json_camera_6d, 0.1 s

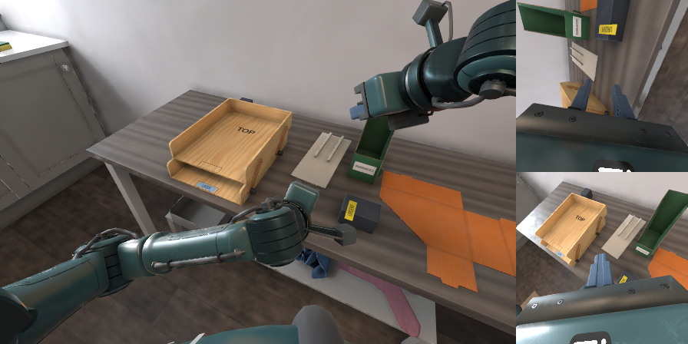R 173 -103 411, -20 1 98, 96 -20 20, 0. L 98 69 499, 36 -5 93, -35 92 19, 37. Base. Head 12 42. Camera 498, 0 -74 -67
{"right": {"position": [0.173, -0.103, 0.411], "rotation": [-0.194, -0.980, -0.034, 0.960, -0.197, 0.201], "gripper": 0.000}, "left": {"position": [0.098, 0.069, 0.499], "rotation": [0.862, 0.397, -0.316, -0.354, 0.916, 0.188], "gripper": 0.037}, "base": [0.000, 0.000, 0.000], "head": [0.208, 0.731]}

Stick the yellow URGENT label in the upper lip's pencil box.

{"right": {"position": [0.174, -0.104, 0.411], "rotation": [-0.193, -0.980, -0.035, 0.960, -0.197, 0.202], "gripper": 0.000}, "left": {"position": [0.149, 0.090, 0.496], "rotation": [0.891, 0.304, -0.337, -0.242, 0.947, 0.213], "gripper": 0.037}, "base": [0.000, 0.000, 0.000], "head": [0.207, 0.732]}
